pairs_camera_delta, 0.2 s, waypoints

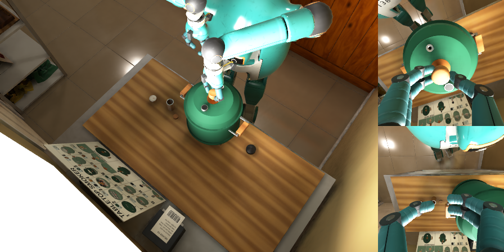R 34 -294 1148, 6 43 90, 79 53 -31, 22, tips 0 -20 130, 12 18 130, -12 19 131. L 88 -118 1060, 7 42 90, 42 81 -41, 25, tips 0 22 144, 12 -20 146, -12 -20 146. Base. Camera 2087, -6 -42 -90

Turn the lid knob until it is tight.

R: position x=+0 y=+0 z=+0 grip=-1 thumb thumb_x=+0 thumb_y=+0 thumb_z=+0 index index_x=+0 index_y=-1 index_z=+0 middle middle_x=+0 middle_y=+0 middle_z=+0 | L: position x=+1 y=+3 z=+6 rotation rx=+1.9 ry=+12.8 rz=+27.0 grip=-15 thumb thumb_x=+0 thumb_y=-31 thumb_z=-16 index index_x=+0 index_y=+25 index_z=-10 middle middle_x=+0 middle_y=+25 middle_z=-10 | base forward=+0 left=+0 turn_left=+0.0
